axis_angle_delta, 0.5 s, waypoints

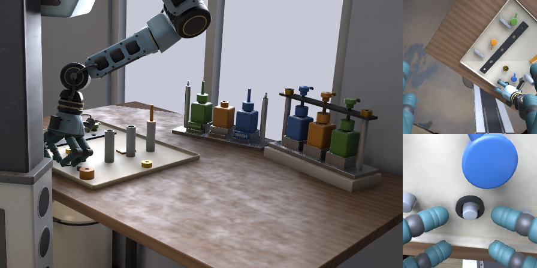R 180 -40 4, -23 11 -97, -44 -90 0, 33, tips 19 -25 109, 19 25 109, -19 25 109, -19 -25 109. L 472 146 453, 0 0 -100, 0 -100 0, 112, tips 19 66 131, 19 -66 131, -19 -66 131, -19 66 131. Base. Camera -1075 -464 478, 96 7 -28, 9 -99 6

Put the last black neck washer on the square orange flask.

right position: 0.0 0.0 -0.1; rotation: -0.10 0.93 -0.36 0.1; gripper: 1.6; thumb: 0.0 0.9 0.0; index: 0.0 -0.9 0.0; middle: 0.0 -0.9 0.0; ring: 0.0 0.9 0.0
left position: 0.0 0.0 0.0
base: 0.0 0.0 0.0
